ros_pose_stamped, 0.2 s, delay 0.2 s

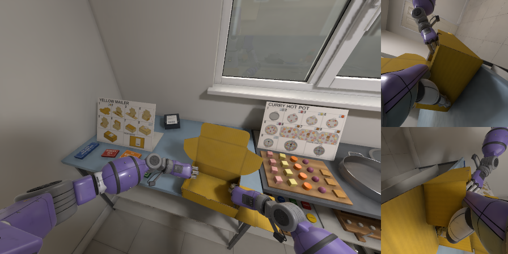R 467 -117 803, 70 4 -72, -5 100 0, 0, tips 16 39 123, 21 51 126, 4 51 125, -12 48 122. L 506 114 807, 54 -22 -81, 11 98 -19, 12, tips 14 -44 125, 21 -73 125, 4 -69 125, -13 -69 122. Base. Camera 138 20 1394, 78 19 -60, 24 -97 0
right_pose: {position: {x: 0.4667, y: -0.1170, z: 0.8035}, orientation: {x: -0.022, y: 0.926, z: 0.010, w: 0.376}}
right_gripper: {position: 0.0000}
right_thumb: {thumb_x: 0.0155, thumb_y: 0.0391, thumb_z: 0.1233}
right_index: {index_x: 0.0208, index_y: 0.0513, index_z: 0.1259}
right_middle: {middle_x: 0.0037, middle_y: 0.0506, middle_z: 0.1249}
right_ring: {ring_x: -0.0122, ring_y: 0.0481, ring_z: 0.1221}
left_pose: {position: {x: 0.5055, y: 0.1136, z: 0.8069}, orientation: {x: 0.023, y: 0.952, z: -0.108, w: 0.286}}
left_gripper: {position: 0.0120}
left_thumb: {thumb_x: 0.0143, thumb_y: -0.0437, thumb_z: 0.1254}
left_index: {index_x: 0.0208, index_y: -0.0725, index_z: 0.1247}
left_middle: {middle_x: 0.0038, middle_y: -0.0689, middle_z: 0.1249}
left_ring: {ring_x: -0.0129, ring_y: -0.0693, ring_z: 0.1215}
base: {forward: 0.0000, left: 0.0000, turn_left: 0.000}

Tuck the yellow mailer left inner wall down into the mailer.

right_pose: {position: {x: 0.4675, y: -0.1162, z: 0.7996}, orientation: {x: -0.028, y: 0.923, z: 0.012, w: 0.383}}
right_thumb: {thumb_x: 0.0146, thumb_y: 0.0672, thumb_z: 0.1093}
right_index: {index_x: 0.0187, index_y: 0.0261, index_z: 0.1125}
right_middle: {middle_x: 0.0040, middle_y: 0.0477, middle_z: 0.1235}
right_ring: {ring_x: -0.0117, ring_y: 0.0457, ring_z: 0.1211}
left_pose: {position: {x: 0.5051, y: 0.1078, z: 0.7966}, orientation: {x: 0.030, y: 0.945, z: -0.127, w: 0.299}}
left_gripper: {position: 0.0000}
left_thumb: {thumb_x: 0.0159, thumb_y: -0.0581, thumb_z: 0.1212}
left_index: {index_x: 0.0208, index_y: -0.0722, index_z: 0.1248}
left_middle: {middle_x: 0.0038, middle_y: -0.0685, middle_z: 0.1249}
left_ring: {ring_x: -0.0128, ring_y: -0.0684, ring_z: 0.1213}
